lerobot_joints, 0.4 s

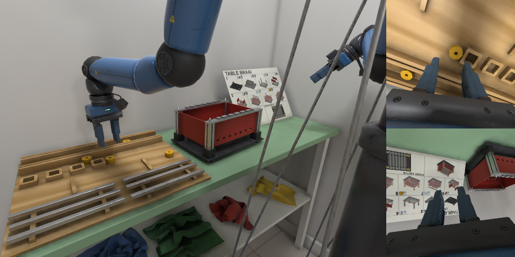R joints 47 2 109 48 -108 -78, 432 -361 252, 47 53 -70, -75 66 0, 26. L joints 35 10 81 1 -92 -5, 421 454 84, 0 -1 -100, -50 86 -1, 42. Torso joints 845. Base. Camera -263 379 362, 89 -28 -35, -30 -95 0
{"right_j1.pos": 47.0, "right_j2.pos": 2.4, "right_j3.pos": 108.9, "right_j4.pos": 48.3, "right_j5.pos": -108.5, "right_j6.pos": -78.0, "right_grip.pos": 28, "left_j1.pos": 35.3, "left_j2.pos": 10.0, "left_j3.pos": 81.1, "left_j4.pos": 0.6, "left_j5.pos": -91.5, "left_j6.pos": -5.0, "left_grip.pos": 44, "t1.pos": 845.0, "forward.pos": 0.0, "left.pos": 0.0, "turn_left.pos": 0.0}

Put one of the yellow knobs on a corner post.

{"right_j1.pos": 47.0, "right_j2.pos": 2.4, "right_j3.pos": 108.8, "right_j4.pos": 48.3, "right_j5.pos": -108.5, "right_j6.pos": -78.1, "right_grip.pos": 28, "left_j1.pos": 41.9, "left_j2.pos": 19.6, "left_j3.pos": 63.3, "left_j4.pos": -0.1, "left_j5.pos": -83.1, "left_j6.pos": -25.1, "left_grip.pos": 44, "t1.pos": 845.0, "forward.pos": 0.0, "left.pos": -0.1, "turn_left.pos": 0.0}
